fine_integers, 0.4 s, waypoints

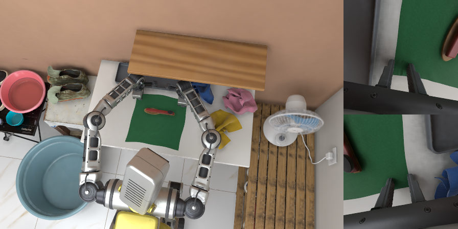R 587 -102 793, 0 0 -100, 100 0 0, 29. L 591 132 793, 0 0 -100, -100 -1 0, 27. Base. Camera -19 -168 2320, 32 7 -94, 16 -99 -2
58705,-10203,79321,22196,22227,31,2878,59131,13198,79318,-22267,22099,-8,2688,0,0,0

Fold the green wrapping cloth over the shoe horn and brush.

58557,-10143,79121,22207,22240,1,2278,59033,13156,79120,-22263,22089,-23,2371,-1,-4,0
